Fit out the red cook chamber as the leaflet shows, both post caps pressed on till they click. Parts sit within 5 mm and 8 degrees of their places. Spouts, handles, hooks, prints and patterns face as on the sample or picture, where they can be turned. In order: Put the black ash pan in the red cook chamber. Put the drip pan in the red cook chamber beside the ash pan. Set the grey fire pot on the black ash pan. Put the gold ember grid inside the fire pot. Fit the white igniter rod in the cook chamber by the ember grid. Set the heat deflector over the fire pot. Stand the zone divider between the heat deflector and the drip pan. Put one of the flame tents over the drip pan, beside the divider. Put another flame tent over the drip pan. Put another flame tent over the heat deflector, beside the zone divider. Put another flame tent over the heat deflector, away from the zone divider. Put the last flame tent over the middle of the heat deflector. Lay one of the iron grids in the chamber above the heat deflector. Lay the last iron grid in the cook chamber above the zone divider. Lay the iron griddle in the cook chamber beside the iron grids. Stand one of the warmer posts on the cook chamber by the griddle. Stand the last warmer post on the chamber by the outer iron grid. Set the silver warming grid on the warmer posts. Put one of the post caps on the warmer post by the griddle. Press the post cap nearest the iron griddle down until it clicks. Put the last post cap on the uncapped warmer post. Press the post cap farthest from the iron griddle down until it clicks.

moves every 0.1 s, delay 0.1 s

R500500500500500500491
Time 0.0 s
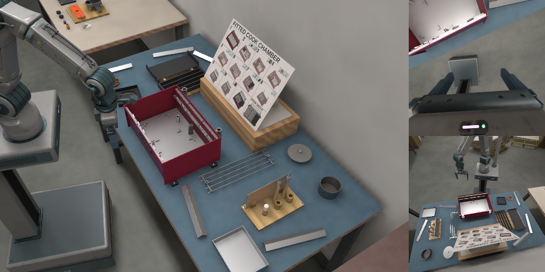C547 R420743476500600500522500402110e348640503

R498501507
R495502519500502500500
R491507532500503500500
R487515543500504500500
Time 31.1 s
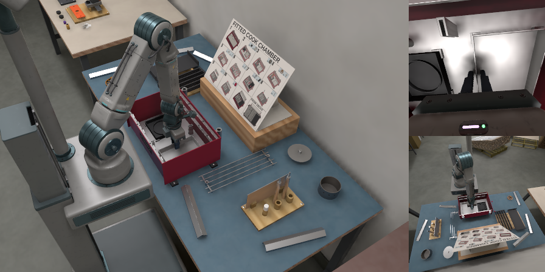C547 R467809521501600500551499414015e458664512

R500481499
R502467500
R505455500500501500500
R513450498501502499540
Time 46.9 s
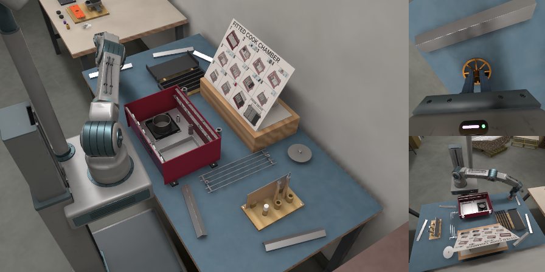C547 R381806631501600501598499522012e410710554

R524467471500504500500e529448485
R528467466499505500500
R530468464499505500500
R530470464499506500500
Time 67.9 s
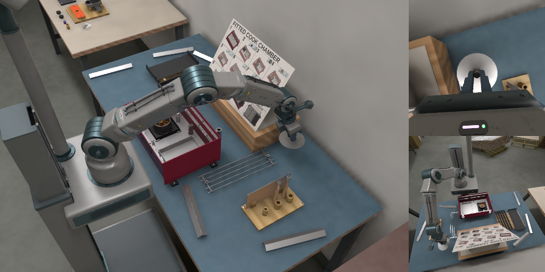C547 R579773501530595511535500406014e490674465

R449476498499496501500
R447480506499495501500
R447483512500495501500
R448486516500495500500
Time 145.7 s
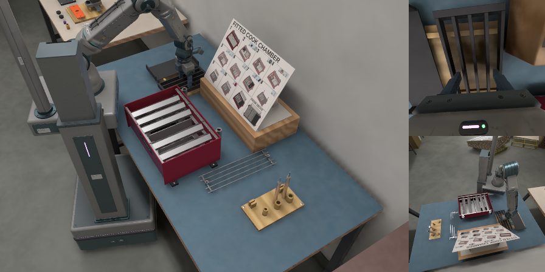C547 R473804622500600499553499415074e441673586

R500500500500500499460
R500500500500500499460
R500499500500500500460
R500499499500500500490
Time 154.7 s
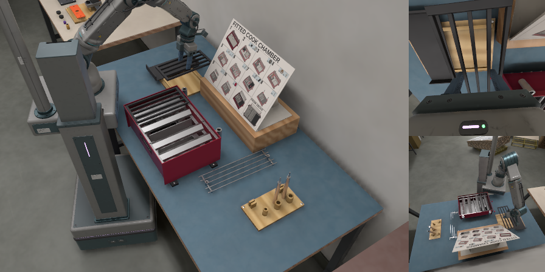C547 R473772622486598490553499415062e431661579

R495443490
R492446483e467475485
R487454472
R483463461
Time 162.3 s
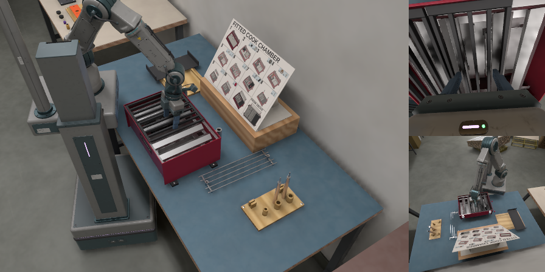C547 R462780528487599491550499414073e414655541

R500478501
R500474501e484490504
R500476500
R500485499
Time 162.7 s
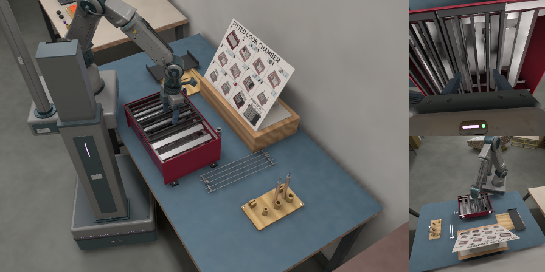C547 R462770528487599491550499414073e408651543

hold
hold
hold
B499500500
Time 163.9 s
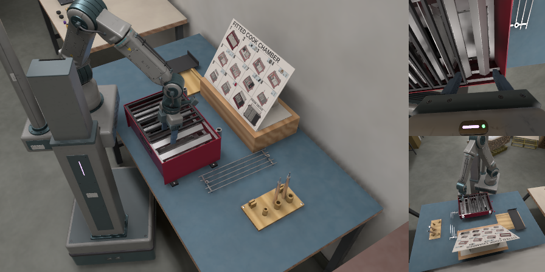C547 R463769495486599492545499411073e409650514

hold
hold
hold
hold
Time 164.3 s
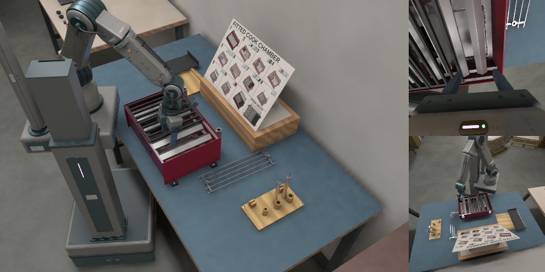C547 R463769496486599492545499411073e409650514

hold
R500499502500500500460
R501496512500498500460
R502493525500496500466
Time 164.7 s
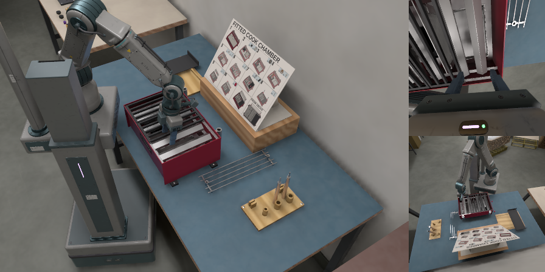C547 R463768497486599492546499411032e409650515

R504493540500493500500
R505496550500491500500
R506498555500489500500
R505499556500488500500e506498517
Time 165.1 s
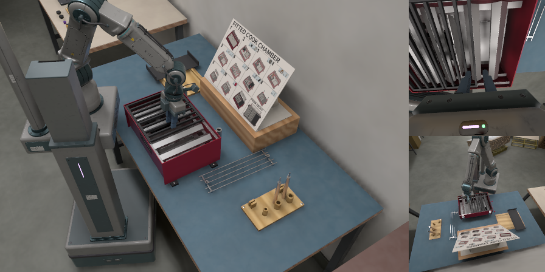C547 R465766517487599490557499418027e410647524

R505499556500487500500e507499515
R505500556500486500500e509501515
R506501556500485500500
R506501556501485500500
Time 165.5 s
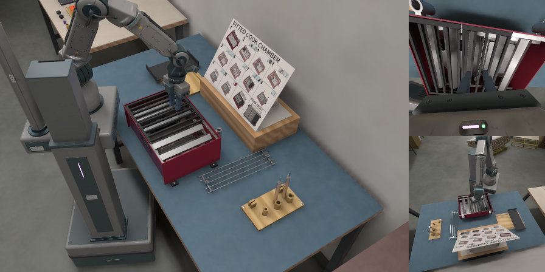C547 R468766541490599487572498431027e413647531

R506502556501484500500
R506503556500483500500
R505504556500483500500e519510517
R506505556500483500500e521512516
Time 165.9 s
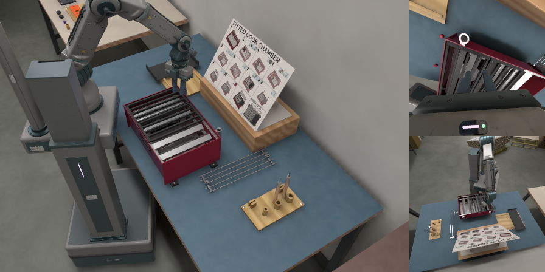C547 R470768565493599485587498451027e420650539

R506506555500482500500
R506507555501482500500
R505508555501482500500
R506509555500482500500
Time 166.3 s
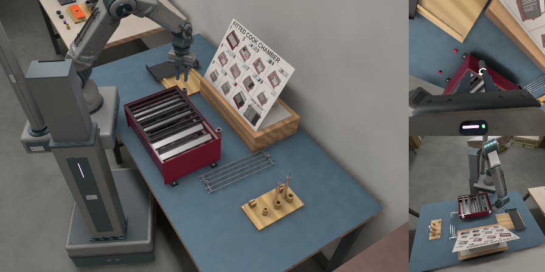C547 R473771589497599484597499476027e430656548

R506510556500482500500e523521527
R506511555500482500500e522523527
R506512554500483500500e520524530
R506513555500483500500e517526533
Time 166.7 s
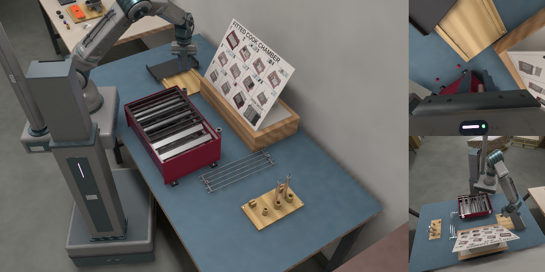C547 R475775612501598483600499502027e439666561

R506514555501484500500e515527534
R505515554501484499500e513529535
R505515554500485499500e511531536
R505516554500486500500
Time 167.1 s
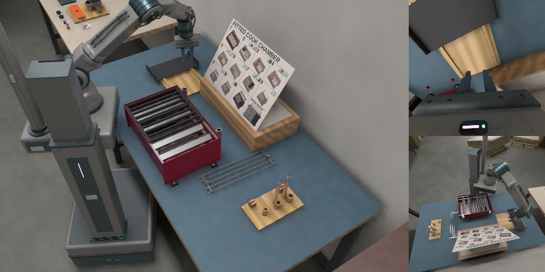C547 R478781636505598483597499525027e445679576

R506516554501487500500
R506516554501487499500
R505517553500489499500
R505518551500490499500
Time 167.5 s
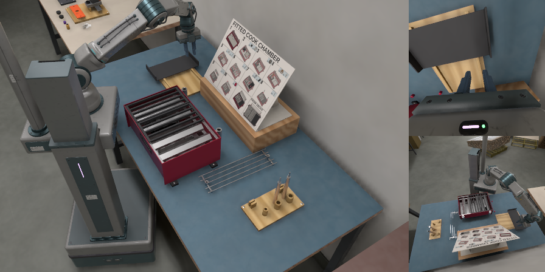C547 R480790662508598485590499544027e445694594

R505518540500492499500
R503515527501495500500
R502509514501498500500
hold
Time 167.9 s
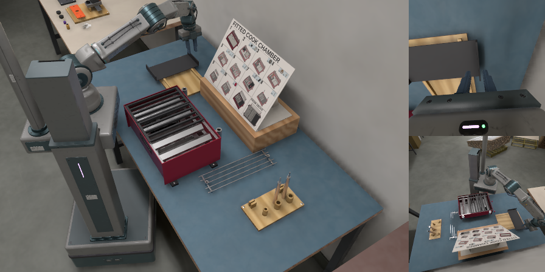C547 R482795672509599486587499550027e443707605

hold
hold
R501511502e502510501
R501521504500500499500e502518505
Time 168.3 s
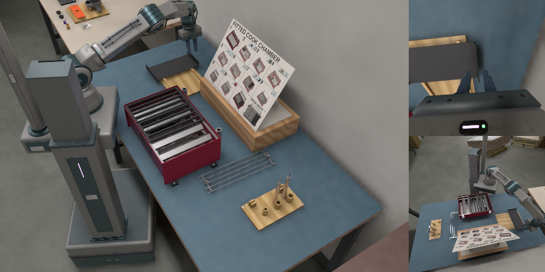C547 R482796672510599486587499550027e443708605

R501523503
R501516501
R500508500
R500503500
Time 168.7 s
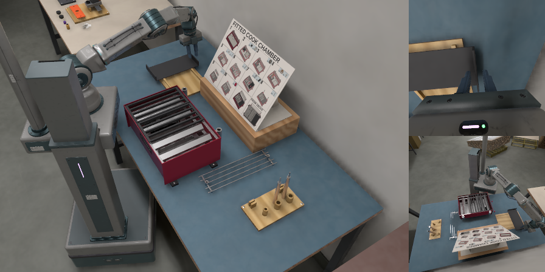C547 R482804673510598486587498550027e443713607

hold
R500500499500500500473
hold
hold
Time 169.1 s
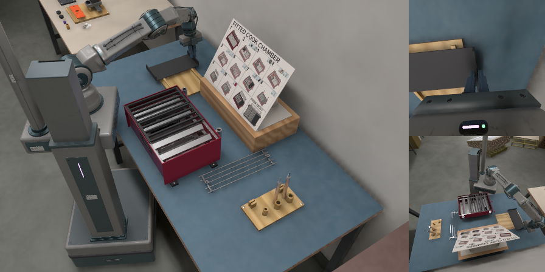C547 R482804673510598486586499550004e443713607

hold
R500498500501500499500
R500490500503500495500
R499480500506500490500
R498470500508500486500
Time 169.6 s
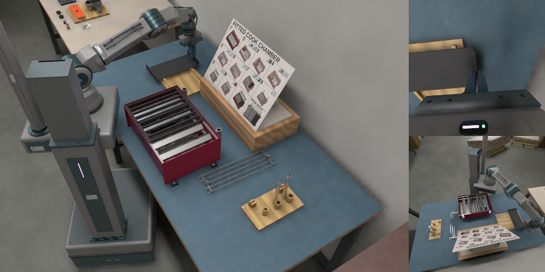C547 R482802673514598488586494550004e443706604

R498465499509500485500
R498463499509500484500
R497462498509500484500e481454488
R495462497509500484500e477456489
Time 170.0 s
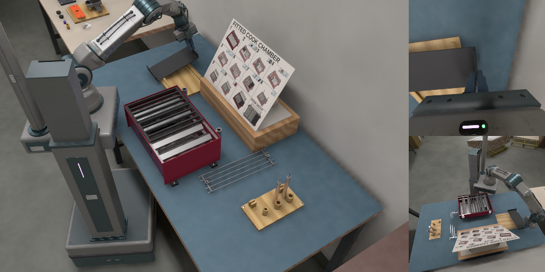C547 R481788672536593501582468548005e437686599

R493462495509500484500e472457492
R488463493510500483500e467458494
R483466490510500483500
R479469488509500484500
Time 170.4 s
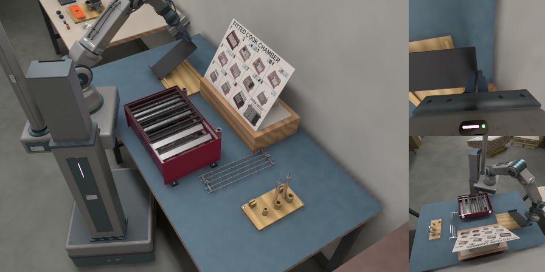C547 R477773670557581513571443541005e423668595

R477471487509500484500
R475474486509501484500
R473476484509501484500
R472478483509500484500
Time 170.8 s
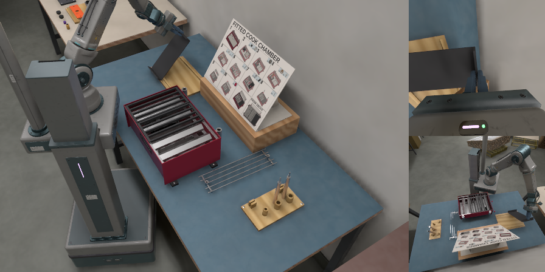C547 R467761664574563523555423532004e410657593

R470480483510500484500e484490497
R469481482510500484500
R470482482510500484500
R471478483509500486500
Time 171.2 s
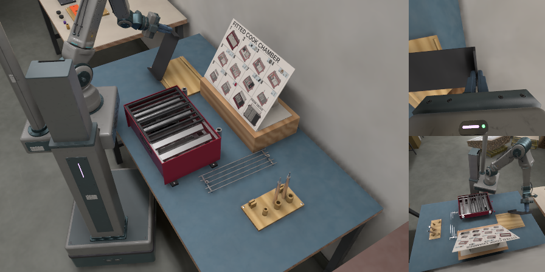C547 R454752656586540531535408520004e403654593

R475473485507500488500
R486469490504501493500
R495467496
R500459499
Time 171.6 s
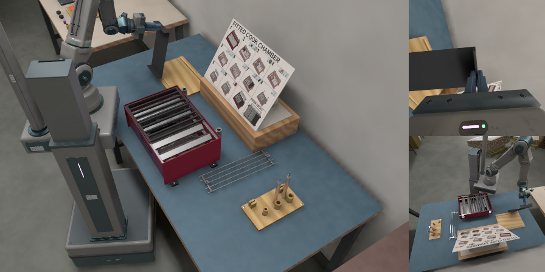C547 R445740651591525533522403512004e395649589

R501450499
R500446499
R500447500
R500457500
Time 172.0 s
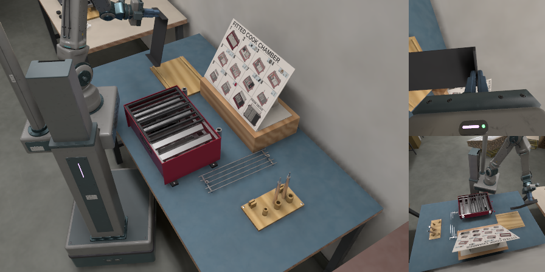C547 R445722651591526533523403512004e384640572

R500468500
R500483500
R500493500
hold
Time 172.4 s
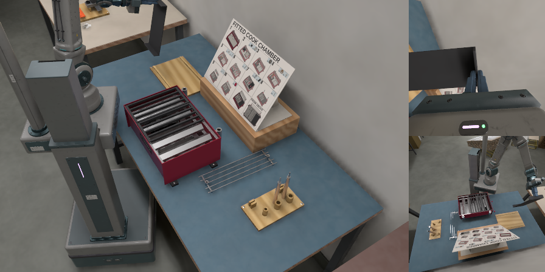C547 R445711651591525533522403512004e380638567

hold
hold
B497500501
B491500502
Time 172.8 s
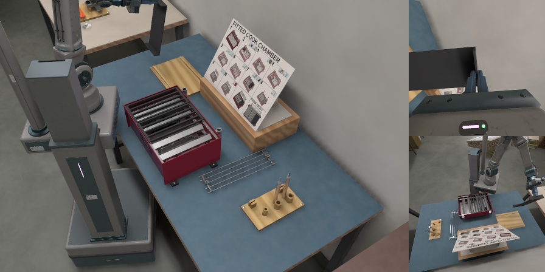C547 R445711651591525533522403512004e380638566

B483500504
B476500505
B469500505
B463500506
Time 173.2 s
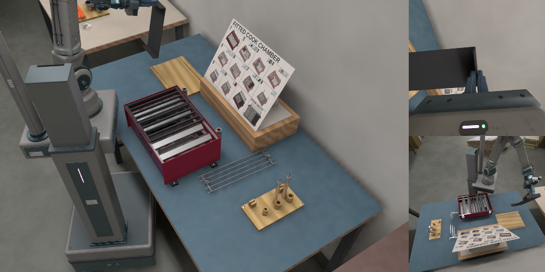C547 R444711643590525535522403512004e381638557

B457500508
B451500511
B446500513
B442499515
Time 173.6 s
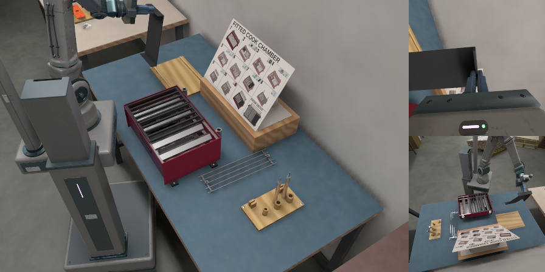C547 R443711625589525538521403513004e382638537

B438499516
B434499516
R500498499500500499500 B431499515
B428499517
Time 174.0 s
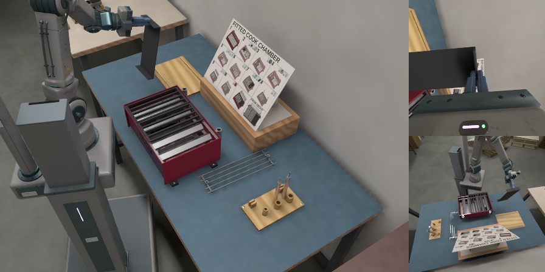C547 R441711600587524542520403514004e384638510

B427499517
B426499518
B426499518
B427499518
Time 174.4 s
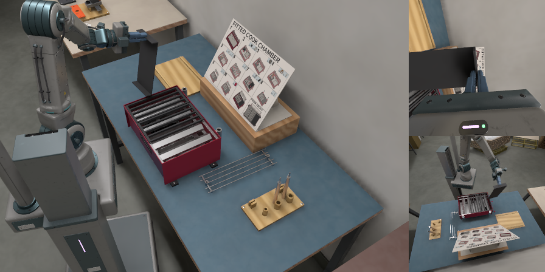C547 R440711572585524546519403515004e389638479

B428499517
B429499517
B432499517
B435499516
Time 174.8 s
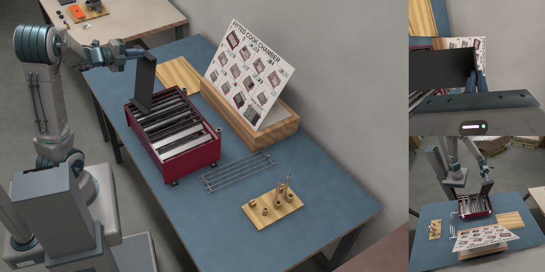C547 R441711545583524551519403516004e395638450

B439499515
B443499513
B448499512
B453499511
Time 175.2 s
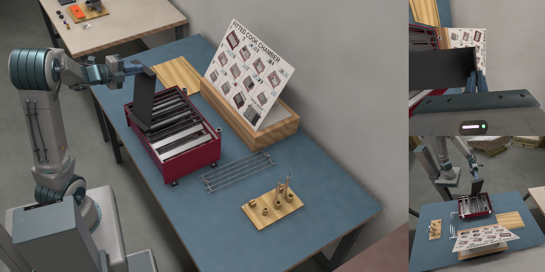C547 R443711523580524554518403517004e400638426

B458499509
B465500507
B471500505
B478500505
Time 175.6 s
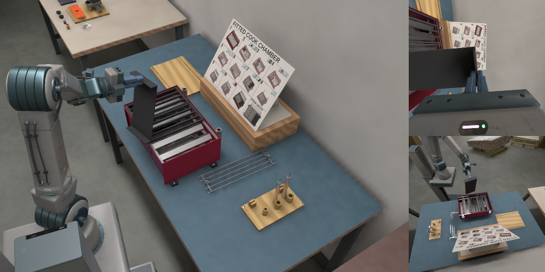C547 R445711510579524556518403517004e405638412

R499498500 B485500505
B493500503
hold
hold
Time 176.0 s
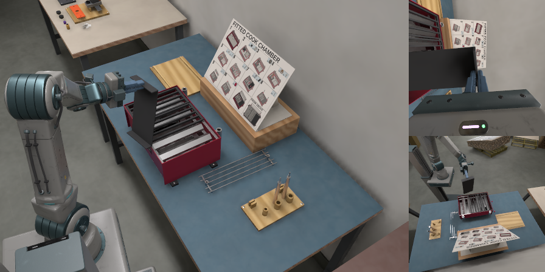C547 R445711506579524557517403517004e406638408

hold
hold
R505494492500502500500 B500500500
R511492484500505500500
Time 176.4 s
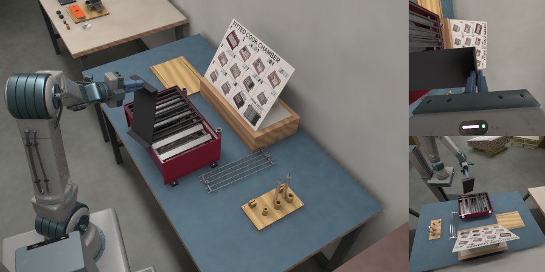C547 R446710505580525555518403517004e405638407

R520494474501510499500
R526502467501513499500
R526513467500515500500
R522520471500514500500
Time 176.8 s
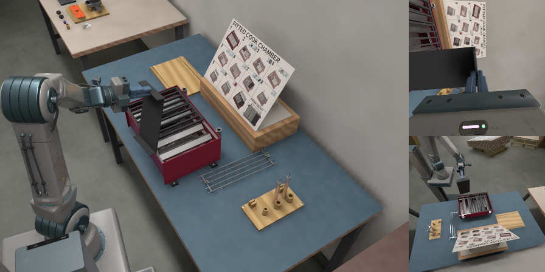C547 R456712493588524541520403514004e405637405

R513523483500510500500
R505520493500505500500
R500512498
hold
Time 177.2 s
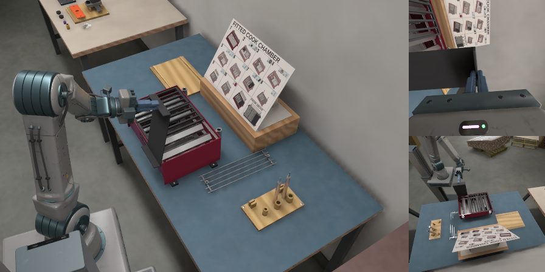C547 R459721488591524533522403512004e408639412

hold
hold
R508500507498500504500
R517502514495499509500
R524505519493499512500
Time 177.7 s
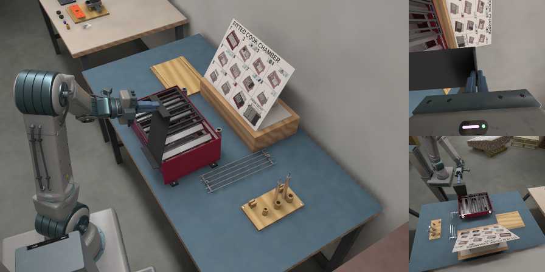C547 R461721490590530532526405514004e409639411

R526507520491499514500
R527510520491499515500
R528512518492499515500
R528515516491500515500
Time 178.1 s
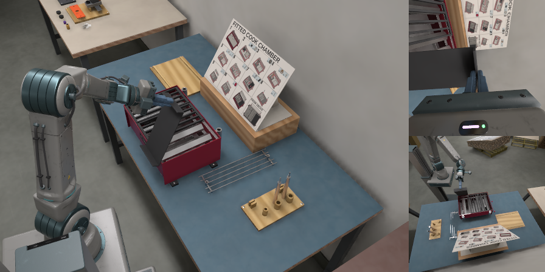C547 R473726499580553528546415527004e415641415

R527518515491500515500e528511517
R526521515491500515500e532514518
R526522513491500515500
R524524513491500515500
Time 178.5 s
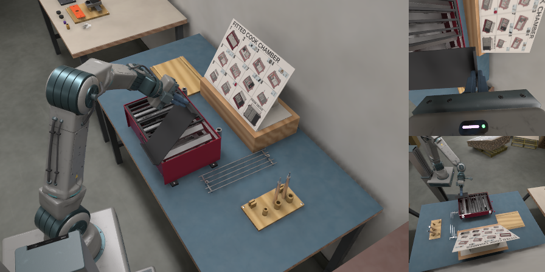C547 R484735505565574519565433537004e428647423

R522525513491500515500
R521528512492500515500
R520529510492500515500
R518531510491500515500
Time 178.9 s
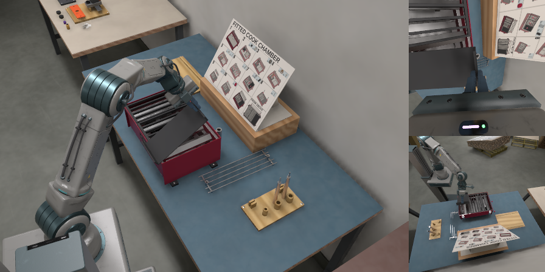C547 R494747510545589507578456545004e444659432

R516532509491500515500
R514534508491500515500
R512533506492500514500
R508530505493500512500
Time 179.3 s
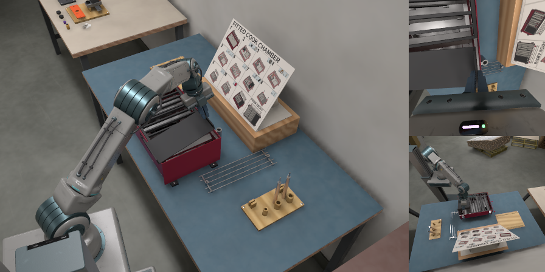C547 R500762514523597494585483549004e457677442

R505524504494500510500
R503512502
R501504500
R500499499501501499500
